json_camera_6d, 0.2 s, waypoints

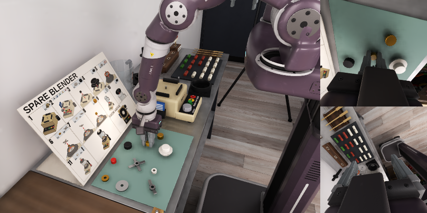R 400 -488 1122, 1 81 59, 82 34 -47, 94. L -45 132 867, 1 81 58, 94 19 -29, 17. Base. Camera 632, -1 -81 -58
{"right": {"position": [0.400, -0.488, 1.122], "rotation": [0.576, -0.485, 0.658, 0.817, 0.336, -0.468], "gripper": 0.094}, "left": {"position": [-0.045, 0.132, 0.867], "rotation": [0.351, -0.551, 0.757, 0.936, 0.195, -0.293], "gripper": 0.017}, "base": [0.000, 0.000, 0.000]}

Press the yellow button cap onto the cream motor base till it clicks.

{"right": {"position": [0.399, -0.488, 1.122], "rotation": [0.576, -0.485, 0.658, 0.817, 0.336, -0.468], "gripper": 0.094}, "left": {"position": [-0.044, 0.127, 0.865], "rotation": [0.351, -0.552, 0.756, 0.936, 0.196, -0.292], "gripper": 0.000}, "base": [0.000, 0.000, 0.000]}
